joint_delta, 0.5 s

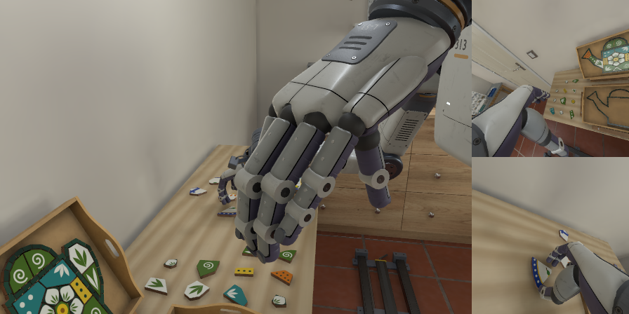R joints 3 26 3 99 0 -77 47, 506 -435 835, 0 0 -100, 70 -71 -1, 48, tips 15 15 124, 24 78 125, 6 78 125, -10 40 66, -22 39 60. L joints 94 76 -70 129 70 -98 70, 459 337 1203, 0 0 -100, -92 -39 0, 96, tips 15 12 123, 21 -106 124, 4 -106 125, -13 -107 122, -28 -104 102. Torso joints 781. Base. Camera 530 596 1338, -3 -94 -33, -100 4 -3

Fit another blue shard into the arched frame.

R497494497481492522504501t500500500i500500500m500500500r500500500l500500500
